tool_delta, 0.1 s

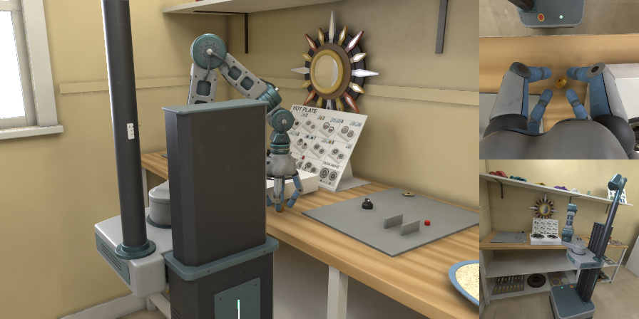R 118 467 1272, 0 100 0, 19 0 98, 46, tips 0 -32 157, 32 0 158, 0 32 158, -32 0 158. Base. Camera 505, 0 25 97, 100 2 0

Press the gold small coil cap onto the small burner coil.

R500499510500500500499t500500500i500500500m500500500r500500500
